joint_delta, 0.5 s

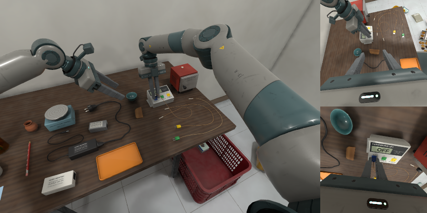R joints 98 12 -125 48 -55 87 20, 722 -182 65, -29 -4 -96, 13 -99 0, 15. L joints 85 34 -78 102 92 -62 -13, 652 2 198, 18 -60 -78, -98 -19 -8, 70. Torso joints 656. Camera 135 -24 584, 68 -21 -70, -30 -96 0

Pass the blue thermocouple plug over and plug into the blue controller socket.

R507494503485502514495533 L500500500501500500500500
